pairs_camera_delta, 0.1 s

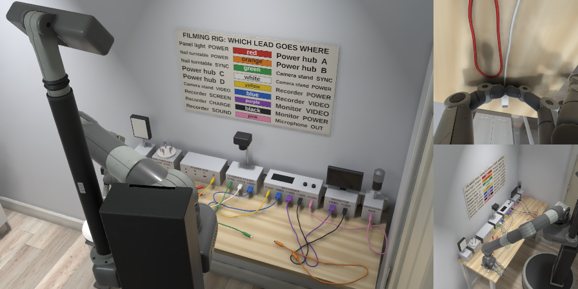R -416 226 1954, -3 82 58, -18 56 -81, 0, tips 0 -13 158, 30 124 158, 0 8 160, -30 121 160. Base. Camera 1312, -6 -81 -59

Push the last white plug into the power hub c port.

position x=+0 y=-1 z=-1 thumb thumb_x=+0 thumb_y=+2 thumb_z=-2 index index_x=+0 index_y=-6 index_z=+5 middle middle_x=+0 middle_y=-5 middle_z=-2 ring ring_x=+0 ring_y=-1 ring_z=+1 | base forward=+0 left=+0 turn_left=+0.0
